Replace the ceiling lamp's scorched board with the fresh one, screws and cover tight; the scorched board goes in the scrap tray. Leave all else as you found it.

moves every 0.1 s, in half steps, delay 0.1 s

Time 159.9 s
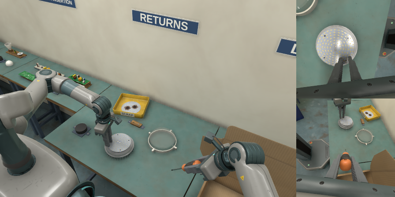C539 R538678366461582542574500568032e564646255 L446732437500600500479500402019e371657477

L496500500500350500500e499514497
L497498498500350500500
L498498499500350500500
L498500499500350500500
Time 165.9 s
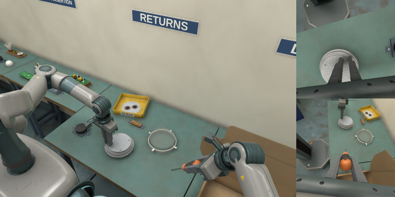C539 R538678366461582542574500568032e564646255 L446732437500600500416500554019e372651477

L498498499500350500500e497512501
L497500501500350500500
L497498501501350498500
L498498499500350500500
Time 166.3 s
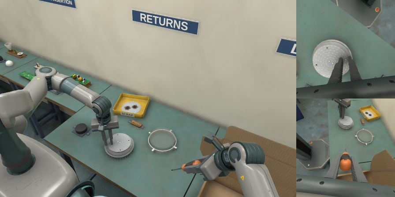C539 R538678366461582542574500568032e564645255 L446732437500600500402500482019e372653477

L497498498500350500500e498518499
L498500499500350500500
L498500499501350498500e501512498
L498500499501350498500
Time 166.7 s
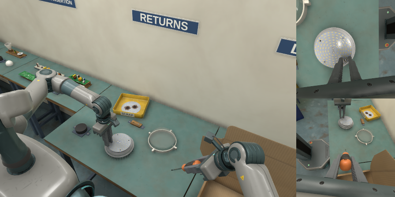C539 R538678366461582542574500568032e564645255 L446732437500600500459500409019e372656477

L496498500501350498500
L496498500500350500500
L497498501500350500500e498516499
L498500499500350500500
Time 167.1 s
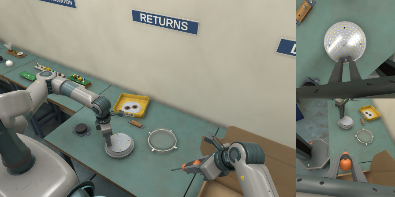C539 R538678366461582542574500568032e564646255 L446732437500600500543500409019e371659477

L498498499500350500500
L497500498500350500500e498514499
L498498499500350500500
L498498499500350500500
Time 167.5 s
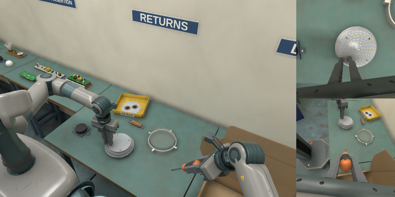C539 R538678366461582542574500568032e564646255 L446732437500600500596500473019e371662476

L498498499500350500500
L497500501500368500481
L497498501500412500500
L497500501500456500500
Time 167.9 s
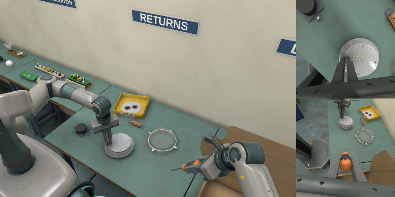C539 R538678366461582542574500568032e564646255 L446732437500600500586500551008e371665476

hold
L497500501500506500500
L497500501500532500500e502492501
L497500501501566498500
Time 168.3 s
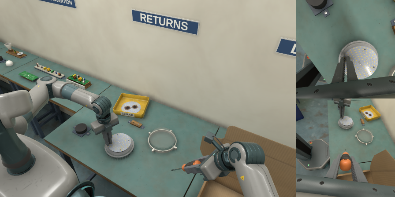C539 R538678365461582542574500568032e564646255 L446732437500600500581500559007e370666476

L497500501501602498500
L497500501501626498500e503480502
L497500501501642498500
L497500501503646499500
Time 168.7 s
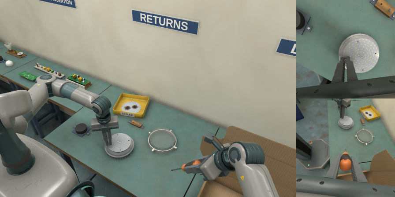C539 R538678365461582542574500568032e564646255 L446732437500600500600500506007e370664476

L497500501503648499500
L497500501500650500500
L497500501500650500500e503480502
L498500499500650500500
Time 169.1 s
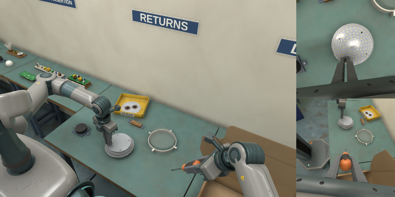C539 R538678366461582542574500568032e564646255 L446732437500600500570500429007e371661476

L498500499501648498500
L498500499501648498500
L498500499500648500500e503484502
L498500499500650500500
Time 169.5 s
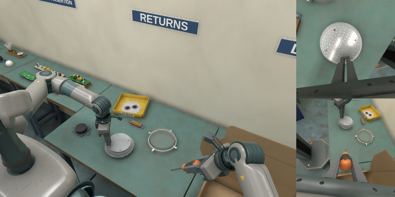C539 R538678366461582542574500568032e564646255 L446732437500600500493500400007e371658477

L498500499500650500500
L498500499500650500500e503480502
L498500499500648500500
L498500499500648500500
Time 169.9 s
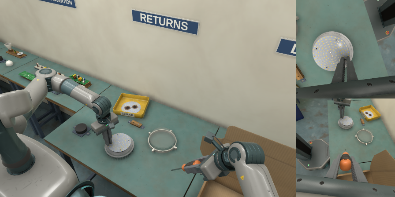C539 R538678366461582542574500568032e564645255 L446732437500600500420500440007e372655477

L498500499500648500500
L498500499500650500500e501484503
Re502500504 L497500498500650500500
L497500498500650500500
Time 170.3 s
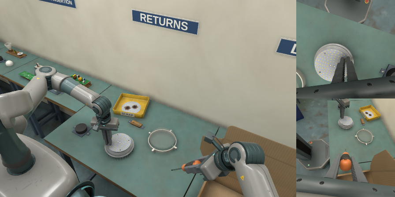C539 R538678366461582542574500568032e564646255 L446732437500600500402500521007e372653477

L497500498500650500500
L497500498500648500500
L497500498500648500500
L497500498500640500500e504488500
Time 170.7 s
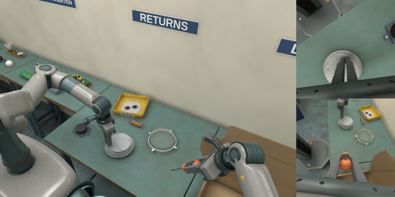C539 R538678366461582542574500568032e564646255 L446732437500600500452500588007e373650477

L497500498500622500500
L497500498500592500500
L497500501500556500500
hold
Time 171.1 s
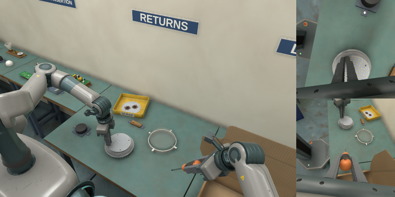C539 R538678366461582542574500568032e564646255 L446732437500600500516500599007e373648477

hold
hold
hold
L496500500500500500511
hold
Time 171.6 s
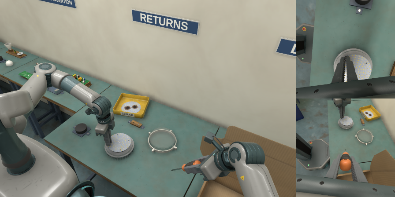C539 R538678365461582542574500568032e564646255 L446732437500600500523500597007e373648477

hold
L498498499
hold
hold
hold
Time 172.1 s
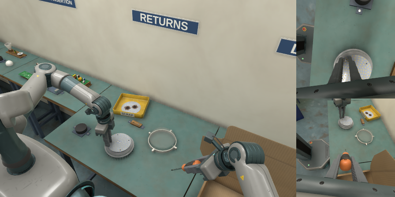C539 R538678366461582542574500568032e564646255 L446732437500600500523500597018e373648477

L498486499
L498476499
L498468499
L498470499
hold
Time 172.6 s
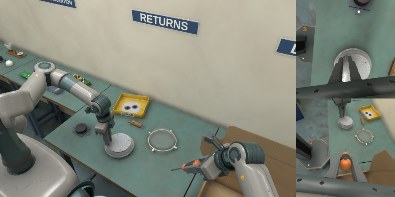C539 R538678366461582542574500568032e564646255 L446729437500600500523500597018e373646477

hold
hold
hold
L506498510500474500500
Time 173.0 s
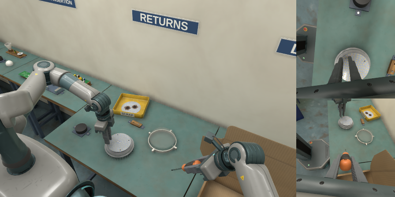C539 R538678366461582542574500568032e564646255 L446727437500600500523500597018e373645477

L517496523500446500500
L529498537500412500500e514500499
L539498550500390500500e519500499
L543498557500374500500e524500498
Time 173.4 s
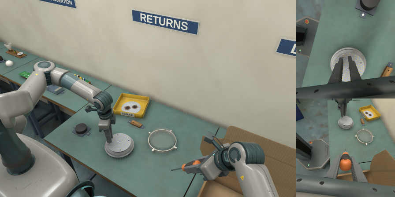C539 R538678366461582542574500568032e564646255 L449727440500600500498500600018e373645477

L546498561501368498500e522502498
L547498559501364498500
L549496560501364498500
L547496559500362500500
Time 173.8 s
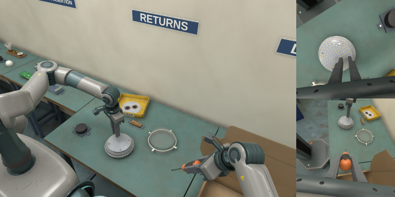C539 R538678366461582542574500568032e564646255 L457727450500600500431500573018e377645477

L547498559500364500500
L547498559501364498500e540502495
L547498559501364498500
L548496562503362499500
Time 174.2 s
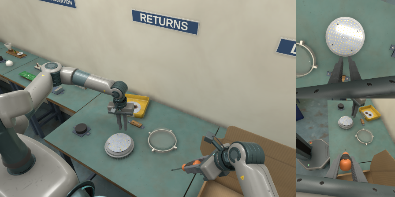C539 R538678366461582542574500568032e564646255 L465727460499600499400499503018e382647476

L546498561501362498500
L548496562501362498500
L547498559501364498500
Re502502504 L547504559501368498500e553502489
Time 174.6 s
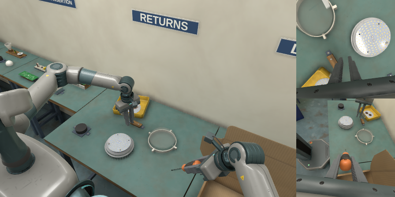C539 R538678366461582542574500568032e564645255 L473726470500600499428499431018e389647475

L543512554502378501500
L530528540503408499500
L517540523503444499500
L506536510501474498500
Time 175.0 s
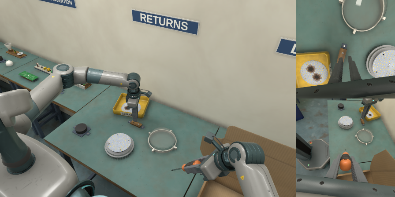C539 R538678366461582542574500568032e564645255 L481728479499600499490499401018e397648473

hold
L499506502
L498500499
hold
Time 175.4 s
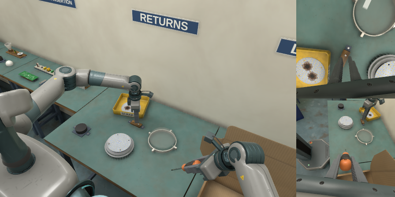C539 R538678366461582542574500568032e564645255 L482733481500600500501500400018e398651473

hold
hold
L505514499
L513530498
L513538498
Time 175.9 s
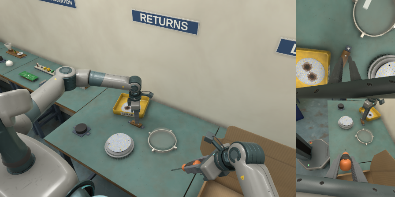C539 R538678366461582542574500568032e564645255 L483734481500600500501500400018e398651473

L508536498
L501522498
L498510499
hold
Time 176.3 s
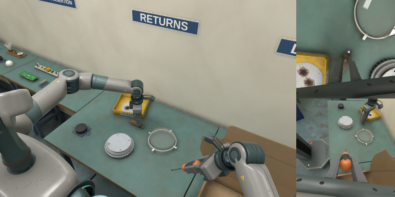C539 R538678366461582542574500568032e564645255 L484740480500600500501500400018e401655472

hold
L498498499500500500481
hold
hold
hold
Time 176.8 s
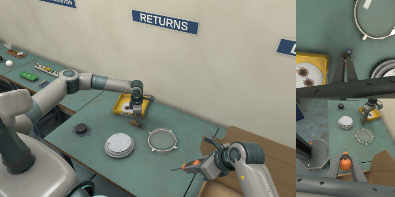C539 R538678366461582542574500568032e564645255 L484740480500600500501500400008e401655472

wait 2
L497472501
L497444498500496500500
L492414486500476500500
L487404470500452500500
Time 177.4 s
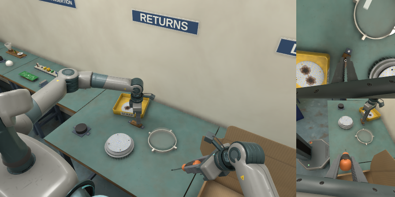C539 R538678366461582542574500568032e564645255 L484735480500600500502500400008e401653472

L482428455500422500500
L480458442500400500500
L477486436500386500500
L478494434500380500500e487484502
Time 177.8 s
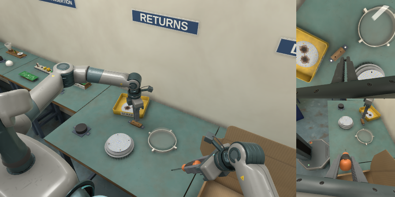C539 R538678365461582542574500568032e564645255 L482724473500600501545500411008e397646473

L476498433497380501500
L477498432497380501500
L477496432498378499500
L475498431500378500500
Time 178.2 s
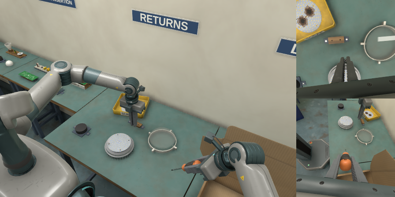C539 R538678366461582542574500568032e564646255 L478724462500600500592500460008e395643473

L474498432500378500500
L476498433497380501500
L476498433497380501500
L478504441498394499500
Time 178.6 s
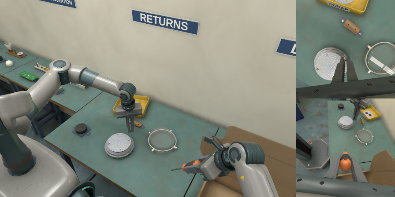C539 R538678366461582542574500568032e564646256 L475724451500600500596500528008e394642474

L483512453500418500500
L489516471500448500500
L493510484499472502500
hold
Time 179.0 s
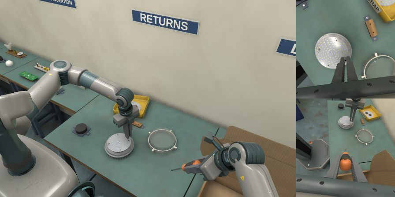C539 R538678366461582542574500568032e564646256 L473726444500600500574500567008e394643474

L497500498
hold
hold
L497510501
L497520501
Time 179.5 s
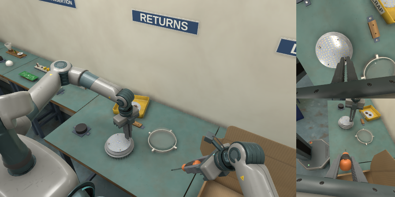C539 R538678366461582542574500568032e564646256 L472726443499600500572500569008e395643474

L497524501
L498520499501500498500
L497516498e503504499
Re502494501 L497514498
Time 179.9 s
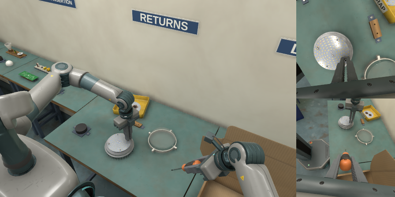C539 R538678366461582542574500568032e564646256 L472730443500600500572500569008e395645474

hold
hold
hold
hold
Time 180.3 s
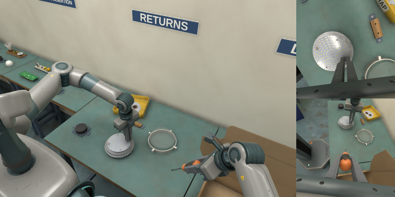C539 R538678366461582542574500568032e564646255 L472732443500600500572500569008e395645474

L498500499500526500500
L498500499500556500500
L498500499500594500500
L498500499500622500500
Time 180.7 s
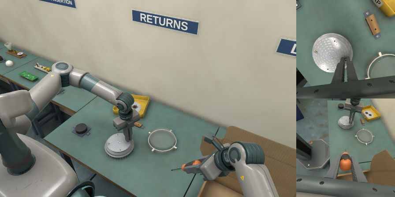C539 R538678366461582542574500568032e564646255 L472732443500600500584500555008e395645474

L498500499500640500500
L498500499500646500500
L498500499500648500500e503500499
L498500499500650500500
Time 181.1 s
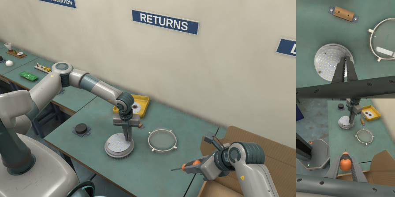C539 R538678366461582542574500568032e564646255 L472732443500600501598500480008e395646474

L498500499500650500500
L498500499500650500500e503498499
L498500499500650500500
L497500498500650500500
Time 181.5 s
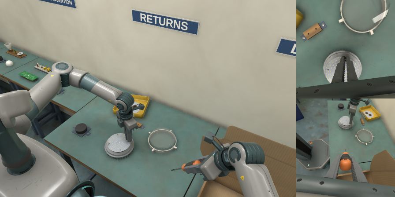C539 R538678366461582542574500568032e564646255 L473732443500600500549500413008e395645474

L496500500500650500500
L496500500500650500500e500498500
L496500500500648500500
L497500501500648500500
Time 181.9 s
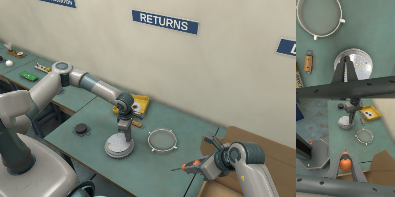C539 R538678366461582542574500568032e564646255 L473732443500600500466500406008e395645474

L497500501500650500500
L497500501502650501500e505498499
L497500501502650501500
L497500501502650501500
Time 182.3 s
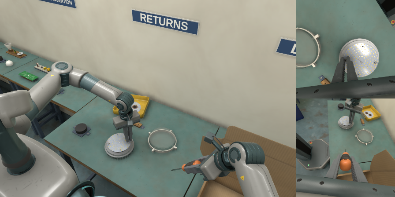C539 R538678366461582542574500568032e564645255 L472732443500600500407500464008e395645474

L497500501500650500500
L497500501500650500500e503498499
L497500501500648500500
L497500501501648498500
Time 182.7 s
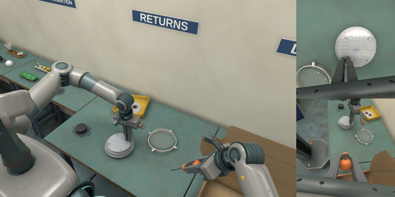C539 R538678366461582542574500568032e564646255 L472732443500600500412500548008e395645474

L497500501501650498500
L497500501501646498500e500498500
L497500501503628499500
L497500501503604499500
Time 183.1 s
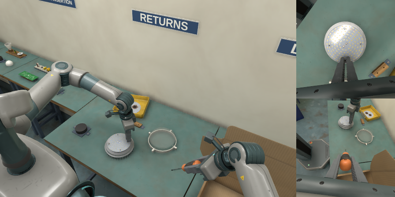C539 R538678366461582542574500568032e564646255 L472732443500600499477501597008e395644474

L497500501502566501500
L497500501500534500500
hold
hold
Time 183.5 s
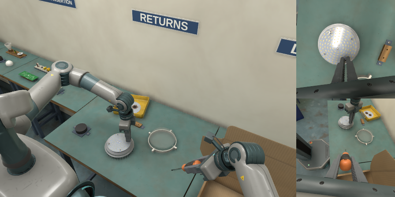C539 R538678366461582542574500568032e564646255 L472732443500600500514500599008e395644473

hold
hold
L497500501500500500511
hold
L498500499
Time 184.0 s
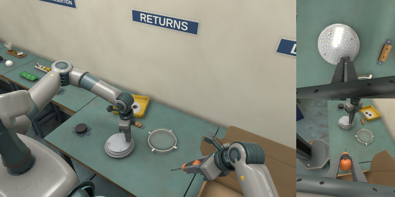C539 R538678366461582542574500568032e564646255 L472732443500600500515500599019e395644474

hold
L499496497500474500500
L498496499500428500500
L498496499500386500500e503498499
